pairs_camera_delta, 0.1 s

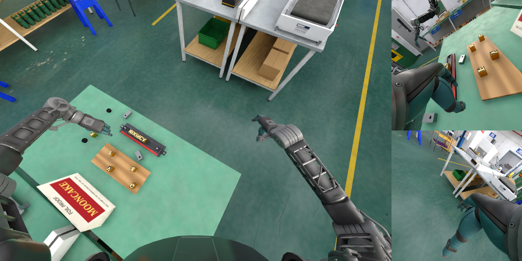R 330 -4 714, 0 36 93, 0 -93 36, 96, tips 15 -12 123, 21 106 124, 4 106 125, -13 107 122. L -502 16 725, -1 37 93, -97 -24 9, 28, tips 15 -17 125, 15 -77 126, 6 -43 74, -10 -40 66. Camera 1564, 0 -36 -93

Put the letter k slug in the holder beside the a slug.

R: position x=+0 y=+0 z=+0 rotation rx=+0.0 ry=+0.1 rz=+0.1 | L: position x=-41 y=-5 z=+2 rotation rx=+0.2 ry=-8.2 rz=-20.3 grip=+1 thumb thumb_x=+0 thumb_y=+0 thumb_z=+0 index index_x=+1 index_y=+0 index_z=+0 middle middle_x=+0 middle_y=+0 middle_z=+0 ring ring_x=+0 ring_y=+0 ring_z=+0
